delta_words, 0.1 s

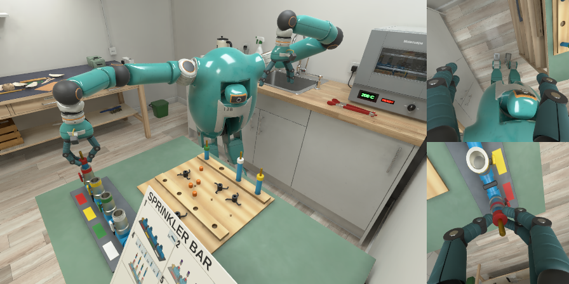R -433 472 624, -7 100 -3, -90 -8 -43, 13, tips 0 -15 144, 12 15 146, -12 16 146. L 280 304 984, 0 100 0, -94 0 -35, 126, tips 0 75 145, 12 -74 147, -12 -74 147. Base. Camera 635, 1 53 84, 100 -2 0

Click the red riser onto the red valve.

R down 10 close 13t500523489i500482493m500478491 L right 0 B500500500
